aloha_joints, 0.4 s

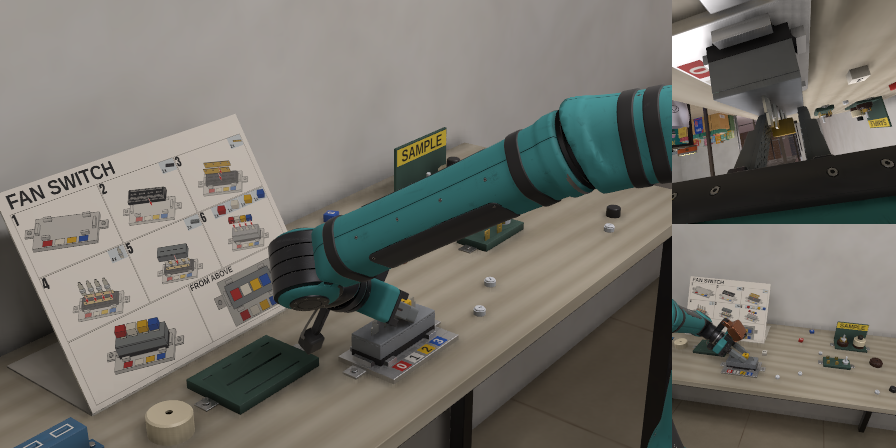R joints -7 -9 130 -52 83 126, 479 -123 57, -12 -80 -58, 99 -16 3, 31. Camera -122 951 715, 50 -77 -39, -84 -54 -3
[-0.126, -0.153, 2.269, -0.907, 1.455, 2.198, 0.28]

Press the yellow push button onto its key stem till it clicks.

[-0.126, -0.162, 2.260, -0.907, 1.461, 2.188, 0.28]
